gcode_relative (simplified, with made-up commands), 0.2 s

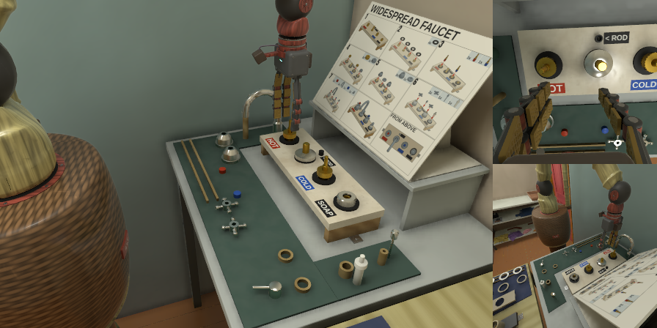R 588 280 155, 0 0 -100, 24 -97 0, 69. Camera 397 -597 599, 8 83 -55, 100 -10 -1

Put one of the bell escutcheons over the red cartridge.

G91 G1 X-32.4 Y30.0 Z-1.9
